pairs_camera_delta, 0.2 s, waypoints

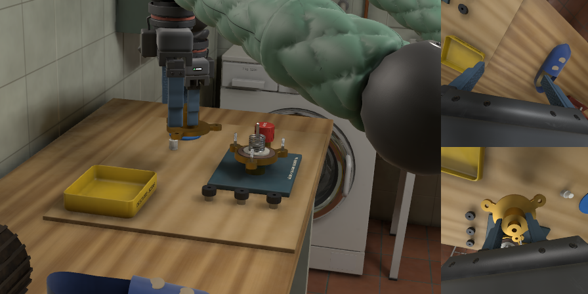R -62 -62 1447, -3 94 33, -29 -33 90, 42. L -72 -60 1088, -3 94 33, 14 33 -93, 110. Camera 553, 4 -94 -33

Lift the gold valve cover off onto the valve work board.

R: position x=-33 y=+38 z=+17 rotation rx=+0.1 ry=+0.4 rz=+0.6 grip=-10 | L: position x=+1 y=+0 z=-1 rotation rx=+0.1 ry=+0.0 rz=+0.1
